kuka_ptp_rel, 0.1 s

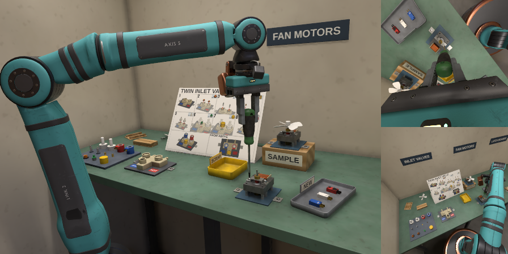R joints 42 -15 101 0 93 -105, 387 -298 228, 0 0 -100, -89 46 0, 31. Camera -300 -704 411, 72 65 -24, 66 -75 -7

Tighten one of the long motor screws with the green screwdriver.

PTP_REL {A1 0.02, A2 -0.03, A3 0.24, A4 0.02, A5 -0.23, A6 4.13}
GRIP(21.6)
